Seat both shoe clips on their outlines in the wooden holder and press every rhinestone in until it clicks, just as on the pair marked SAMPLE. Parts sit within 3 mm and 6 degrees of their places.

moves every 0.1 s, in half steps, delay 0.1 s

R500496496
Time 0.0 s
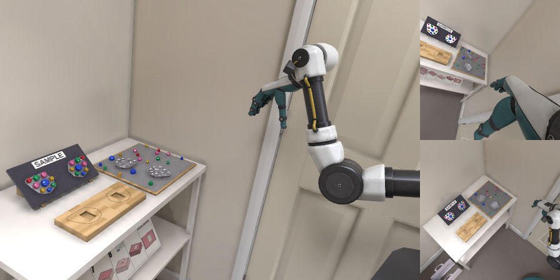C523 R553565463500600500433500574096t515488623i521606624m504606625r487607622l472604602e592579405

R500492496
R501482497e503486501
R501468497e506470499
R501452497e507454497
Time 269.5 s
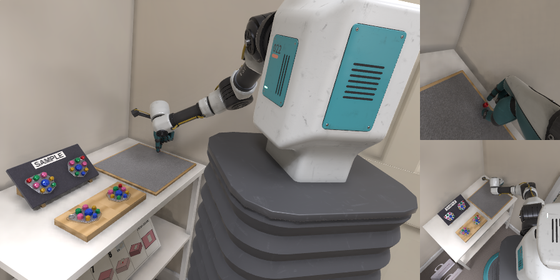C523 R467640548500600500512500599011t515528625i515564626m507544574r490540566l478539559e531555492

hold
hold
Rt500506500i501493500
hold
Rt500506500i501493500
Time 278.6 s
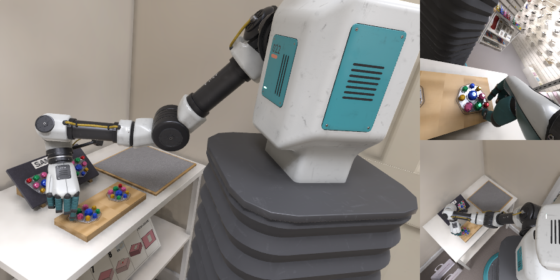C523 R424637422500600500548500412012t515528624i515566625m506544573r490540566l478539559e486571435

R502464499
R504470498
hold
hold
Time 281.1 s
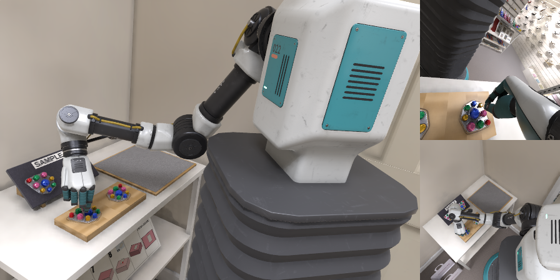C523 R435630421500600500548500412000t515543624i517553625m506544568r490540560l479540554e498578440

Rm500500497l500500498
Rm500500497r500501498l500501498
R504502498m500500497r500501498
R508512499498500501500m500501498l500501499
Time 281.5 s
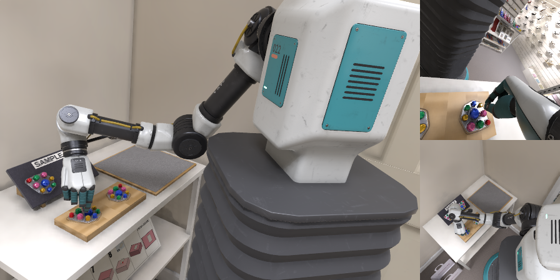C523 R435630421500600500548500412000t515543624i517553625m506544565r490541558l479540552e498578440

R508518499r500501499l500501499
R506516499m500501499r499501499
R504510498r499501499l500501500
R503510497r500501499
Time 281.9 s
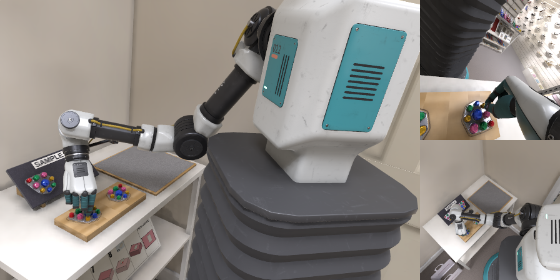C523 R436634421500600499548500412000t515543624i517553625m506545563r490542556l478541551e499579440

R501510497
R501506497r500501500
R502498499t501509497i501490497
R502486499t501507498i501492498m500499502r500500501l501499501
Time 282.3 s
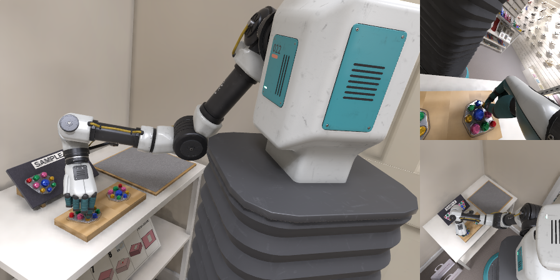C523 R436635420500600499548500412000t515543624i517553626m506545563r490543556l478542551e499579440

R509480505m500499503r500499502l501499502
R519482513t501509497i501491497r500499502
R524494518t501508497m500500502r500499502
R517502514t501509497l500500501
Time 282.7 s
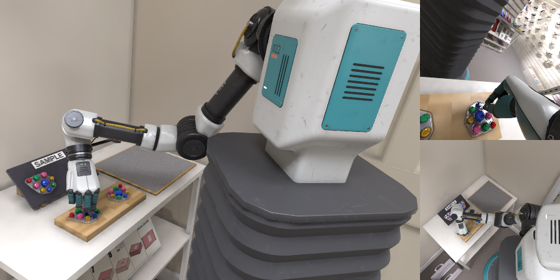C523 R438633422500600500548500412000t514542625i516552626m506544565r490542558l479541553e501579442

R510508507t502511496i502489496
R504510500t502512496i502488496m500500499r500501499l500500499
R502510499m500500498r500501498
R501506497i502489496
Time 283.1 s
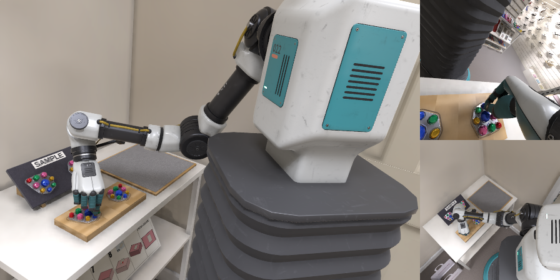C523 R439635424500600499548500412000t514542625i516552626m506544566r490542559l478541553e503580444

R501498497t502510497i502491497
R501486497t501507498i501494498m500500501
R501480508t501502500i500499500m500499504r500499504l501499503
R503484525m500499506r500498506l501499505
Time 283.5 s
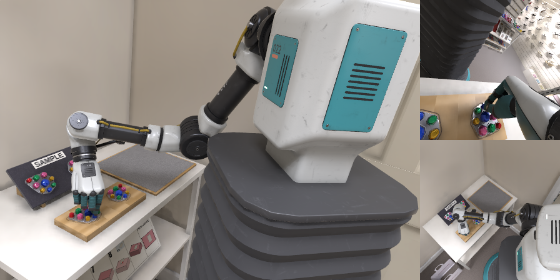C523 R439634424500600499548500412000t514541625i517551625m506544565r490542557l478541552e503580444

R503494531t501507498i500496499m500500506r500498506l501499505
R503502521t501510496i501492497m500500502r500500502l500500502
R502506510r500501499l500500499
R503510501t502511496i502489496m500500498r500501498
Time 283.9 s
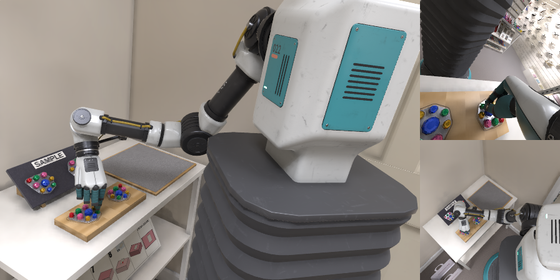C523 R440634429500600499548500412000t514542625i516552626m506544571r490541563l479540557e503579448

R502510499t502514495i502487495m500500497r500500497l500500498
R501508497m500500497r500500497l500501498
R501498497m500500497l501501498
R501486497m500500497r500501497l501501498
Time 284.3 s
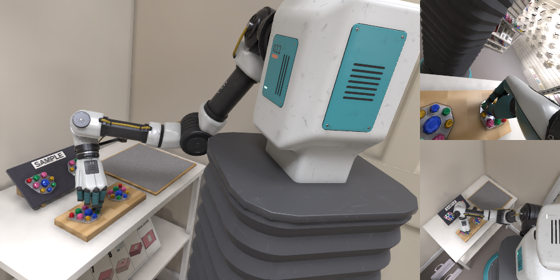C523 R440636429500600499548500412000t514542624i517552626m506544567r490541560l478540554e503579448

R495480504m500500497l500501498
R481484517r499501498l500500498
R479492521m500501498r499501498l500501498
R484500514
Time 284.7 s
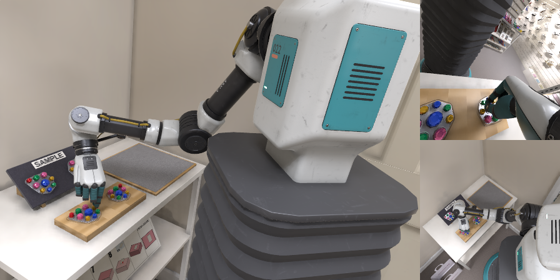C523 R437633431500600499548500412000t514542624i517552626m507544564r490542557l479541552e501578449

R494506505m500501499r500501499
R498510501
R502510499
R504508498
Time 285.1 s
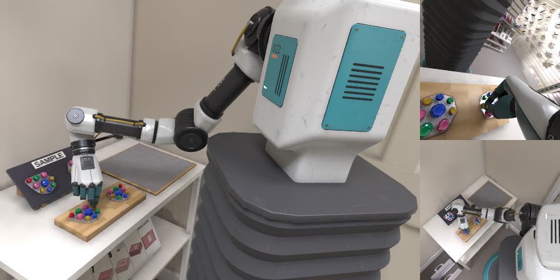C523 R436635432500600499548499412000t514542624i517552626m506545563r490543556l478542551e499576448

R504498498
R504486498
R499480489
R490482469
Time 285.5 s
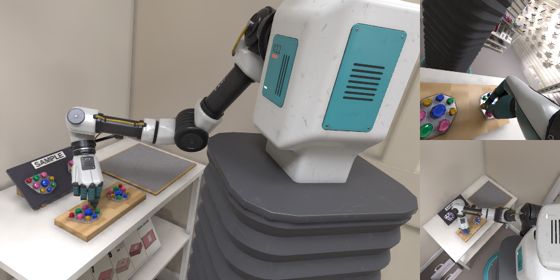C523 R436634432500600499548500412000t514542624i517552626m506545563r490543556l478542551e499577448

R489492461
R493498470
R499504487
R501508497
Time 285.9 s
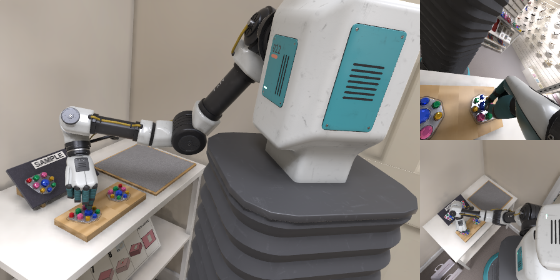C523 R434633427500600499548500412000t514542624i517552626m506545563r490543556l478542551e497577444

R502510499
R502506499
R502500499t502512496i502488496
R502490499t502513495i502487495
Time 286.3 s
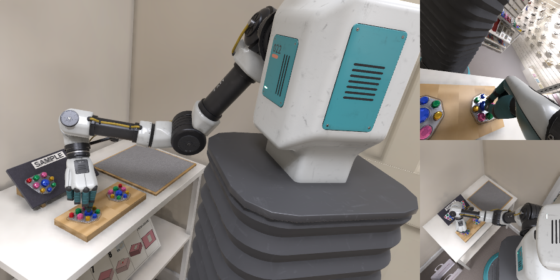C523 R434635427500600499548500412000t514542624i517552626m506545563r490543556l478542551e497577443

R502486499t502512496
Rt502511496i502489496
Rt502513496i502488496
hold
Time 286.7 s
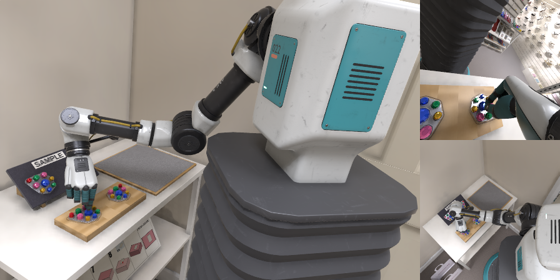C523 R434633427500600499548500412000t514542624i517552626m506545563r490543556l478542551e497577444

Rt502511496i502489496
Rt502506499i501496499m500500502r500499502l500499502
Rt501502499i500500501m500499506r500498505l500498504
Rm500499507r500498506l501498506
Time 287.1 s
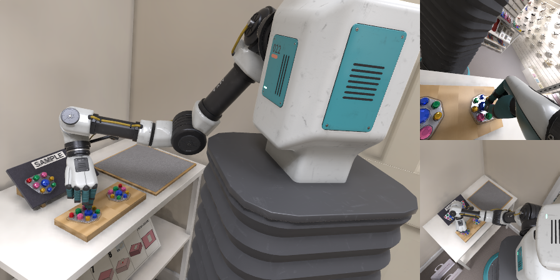C523 R434633427500600499548500412000t514540625i517551625m506545564r490542557l478541552e497577444

R494496507t502509497i501493498m500499506r500499505
R482494524t502513496i502489496m500500501r500500501l501500500
R477496530t502512497i501490497m500500497r500501497l500500498
R483500521t501504499i499499500m500500497r500501498
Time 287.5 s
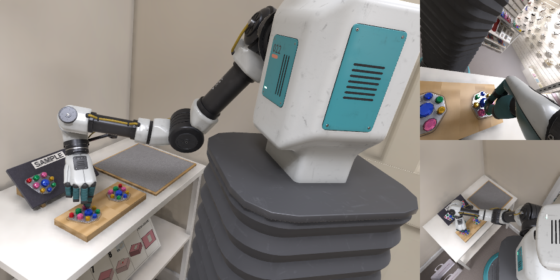C523 R432633430500600499548500412000t514541625i517550625m506544570r490541562l479540556e495576445

R493506510t501503499i499501500m500500501r500500501l500500501
R499508503t502510497i501491497
R502510499t502513495i502487495m500500499r500500499l500500499
R503506497t502513495m500500497r500500497
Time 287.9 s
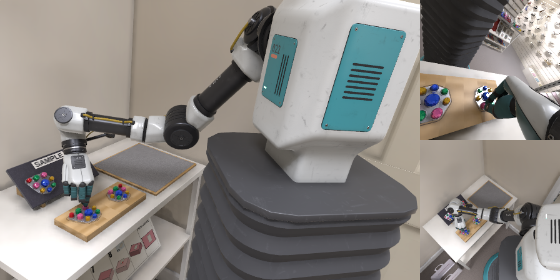C523 R430635432500600499548499412000t514541625i516552626m506544570r490541562l479540556e492574445

R503498497t502511496i502489496
R502488499t503512497i502490497m500500497r500501498l501501498
R498482490t503512496i502489496m500501498r500501498
R488484473t502510497i501490497m500501498l500501498
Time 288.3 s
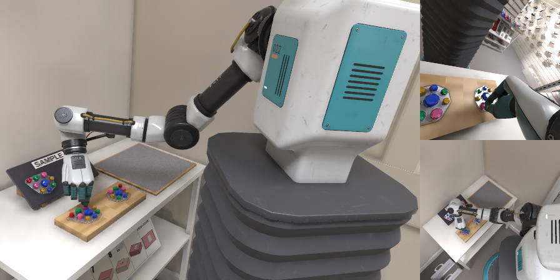C523 R430634432500600499548500412000t513542625i517551626m507544566r490542559l479540553e492574445

R483492464t502502499i499500500m500500502r500500501l500500501
R488500473m500499505r500499504l500499504
R495506489t503511497i502491497m500499504l500499503
R500508496t502513496i502488496m500501500r499500500l501500500
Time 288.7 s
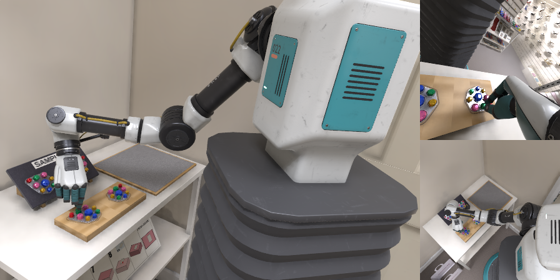C523 R427634427500600499548500412000t514541625i516552626m507544568r490541560l479540555e490573441

R502508499t502512496m500500497r499501498l500501498
R504506498t502509497i501492497m500500497
R502498499t502508498i501493498m500500499
R504486498t502503500i500499500m500500502r500499501l501499501
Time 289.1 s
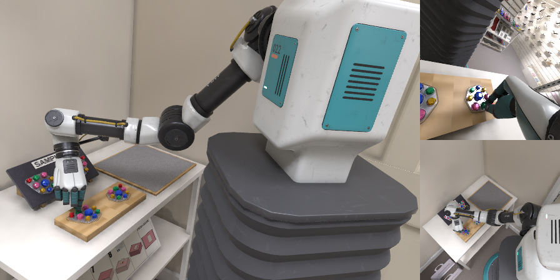C523 R427635426500600499548500412000t513541625i517550625m507544566r490542559l478541554e489573440

R499482492t502502499m500500505r500499503l501499503
R489486476t502505498i500498499m500500505r500499505l501499504
R483492468t502510496i501492497r500500503
R489500476t502511497i501492497m500500499r500500499l500500499
